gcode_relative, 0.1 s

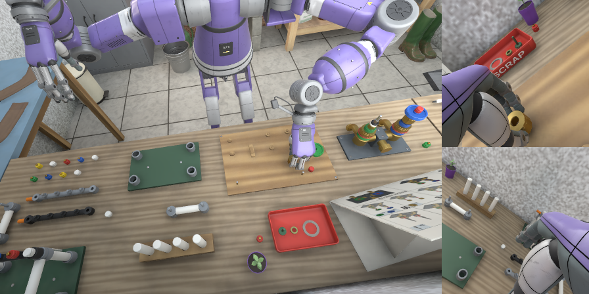R 295 -437 317, 0 0 -100, 100 0 0, 96, tips 15 -12 123, 21 106 124, 4 106 125, -13 107 122. L 487 147 30, 0 0 -100, -99 13 0, 24, tips 15 -27 124, 24 -66 125, 6 -67 125, -10 -40 61. Base. Camera 791 -78 663, -53 -1 -85, 14 99 -9

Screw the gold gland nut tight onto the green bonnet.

T2 G91 G1 X-1.0 Y15.3 Z12.1 A0.0 B-0.1 C9.1 S9.5
